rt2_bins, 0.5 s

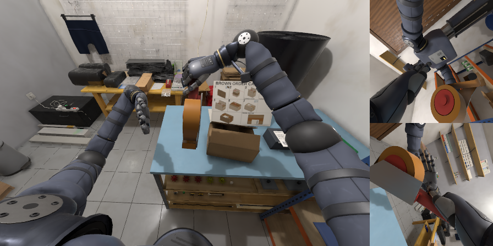R 569 142 1167, 27 44 -86, -61 77 21, 0, tips 66 96 79, 22 49 84, 5 45 77, -12 42 71, -29 46 69. L 419 181 1139, 4 -100 3, 98 4 -18, 29, tips 55 -104 74, 27 -143 97, 4 -154 102, -17 -145 97, -39 -121 88. Base. Head 17 43. Camera 129 27 1397, 70 22 -68, 30 -96 0

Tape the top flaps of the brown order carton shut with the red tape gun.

0 128 127 128 128 128 128 255 128 128 128 128 128 128 128 128 128 128 128 128 128 128 128 128 128 128 128 128 128 176 128 128 128 128 128 128 128 128 128 128 128 128 128 128 128 98 126 151 128 128
